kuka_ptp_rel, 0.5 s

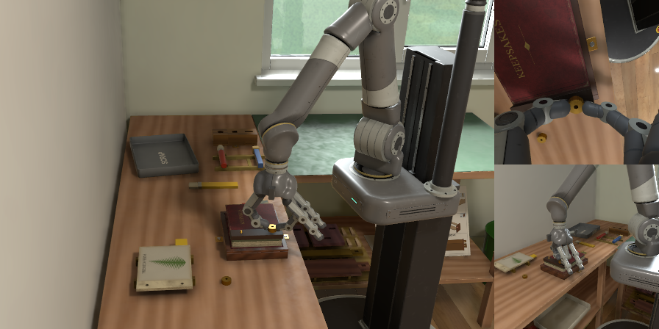R joints -29 9 -12 133 -9 44 -148, 414 114 80, 0 0 -100, -88 48 0, 16, tips 0 -21 158, 30 127 155, 0 18 160, -30 126 155. Torso joints 660. Base. Camera 918 1412 913, -28 -86 -42, -95 30 3

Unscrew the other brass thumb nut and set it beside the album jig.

PTP_REL {A1 1.16, A2 -2.14, A3 1.25, A4 -0.86, A5 -2.06, A6 3.50, A7 -10.07}
GRIP(1.3)
